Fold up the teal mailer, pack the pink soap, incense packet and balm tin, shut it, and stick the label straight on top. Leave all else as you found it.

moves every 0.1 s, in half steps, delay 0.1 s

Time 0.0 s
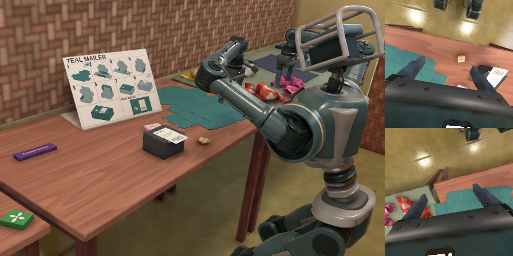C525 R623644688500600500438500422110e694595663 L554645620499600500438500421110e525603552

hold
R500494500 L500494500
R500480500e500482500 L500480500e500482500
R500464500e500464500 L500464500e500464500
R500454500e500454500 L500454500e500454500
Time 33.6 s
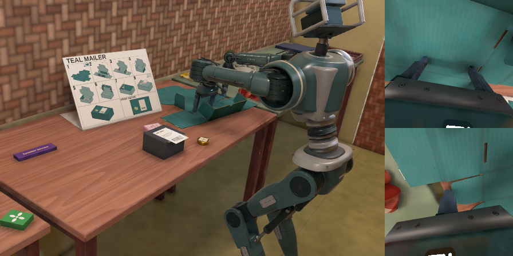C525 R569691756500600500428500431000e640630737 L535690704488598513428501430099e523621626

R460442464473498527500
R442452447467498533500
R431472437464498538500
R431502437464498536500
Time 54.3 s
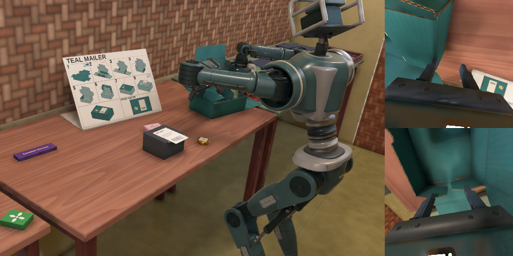C525 R580675730500600499430501571071e654624742 L524670687479584550425518437055e511615590

R506548500 L537516530509508486500
L546528538504508490505
L536536534492500506500
L531542529481494519497
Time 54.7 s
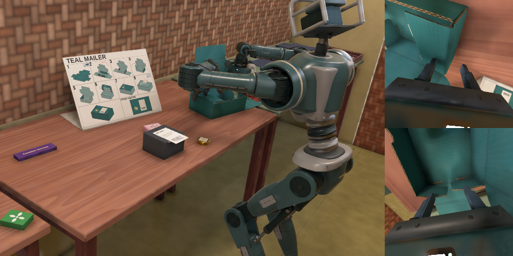C525 R580675730500600498430501572071e653624741 L530672692490582556423529443059e511618592

L521548517471490529500
L504550504468488535489
L492546492470488535500
L485540487473490529484
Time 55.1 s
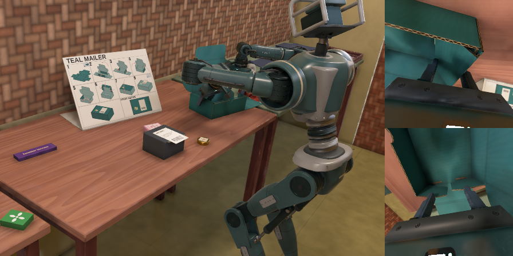C525 R580675730500600499430501572071e653624742 L535680695470587539424503435047e515618610

L483530487481494517500
L490520490492498504490
L496518498504502492490
L500514504513504483490
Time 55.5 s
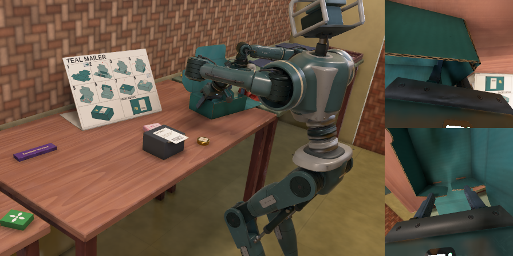C525 R580675730500600499430501572071e653624741 L531684692455585527429484432029e518617617

L500512504509504486490
L500512504502502494490
L500512504498500500491
hold
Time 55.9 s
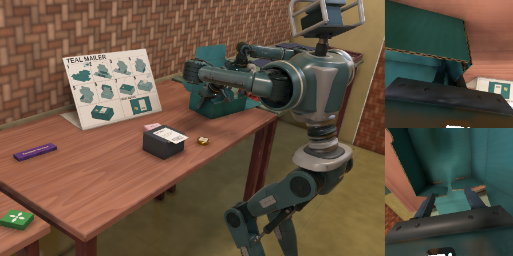C525 R580675730500600499430501572071e653624741 L531684692464587534426495433016e515618611

L500512504
hold
L500512504496498502495
hold
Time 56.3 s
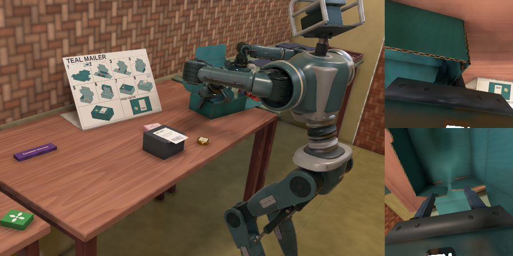C525 R580675730500600499430501572071e653624741 L531684692465587535425496433013e515618610

hold
hold
hold
hold
